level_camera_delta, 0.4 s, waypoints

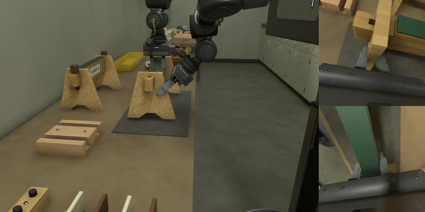R -8 255 1073, 0 100 0, -99 0 13, 30. L 5 279 888, -70 71 9, 13 0 99, 20. Camera 395, 0 35 94, 100 0 0

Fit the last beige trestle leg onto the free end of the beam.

R501497499501500500470 L503499513500500500480
